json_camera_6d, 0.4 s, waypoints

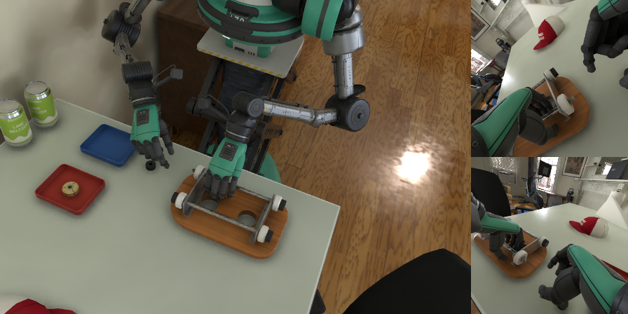R -169 0 1039, 34 74 57, -9 63 -77, 23, tips 15 20 124, 15 73 125, 7 44 75, -10 40 66, -21 39 60. L -47 72 1034, -12 68 72, 38 -64 66, 22, tips 15 -28 124, 21 -65 125, 4 -66 125, -12 -66 122, -28 -68 109. Camera 837, 10 -68 -73
{"right": {"position": [-0.169, 0.000, 1.039], "rotation": [0.935, -0.211, -0.286, -0.092, 0.635, -0.767], "gripper": 0.023, "thumb": [0.015, 0.020, 0.124], "index": [0.015, 0.073, 0.125], "middle": [0.007, 0.044, 0.075], "ring": [-0.010, 0.040, 0.066], "little": [-0.021, 0.039, 0.060]}, "left": {"position": [-0.047, 0.072, 1.034], "rotation": [-0.918, -0.353, 0.181, 0.379, -0.644, 0.665], "gripper": 0.022, "thumb": [0.015, -0.028, 0.124], "index": [0.021, -0.065, 0.125], "middle": [0.004, -0.066, 0.125], "ring": [-0.012, -0.066, 0.122], "little": [-0.028, -0.068, 0.109]}}

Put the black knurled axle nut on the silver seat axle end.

{"right": {"position": [-0.191, -0.005, 1.046], "rotation": [0.988, -0.048, 0.146, 0.143, 0.641, -0.754], "gripper": 0.024, "thumb": [0.015, 0.019, 0.125], "index": [0.015, 0.074, 0.125], "middle": [0.007, 0.044, 0.075], "ring": [-0.011, 0.040, 0.066], "little": [-0.021, 0.039, 0.060]}, "left": {"position": [-0.047, 0.082, 1.048], "rotation": [-0.918, -0.350, 0.187, 0.382, -0.652, 0.655], "gripper": 0.032, "thumb": [0.012, -0.019, 0.126], "index": [0.021, -0.066, 0.126], "middle": [0.005, -0.067, 0.126], "ring": [-0.012, -0.066, 0.122], "little": [-0.028, -0.068, 0.109]}}
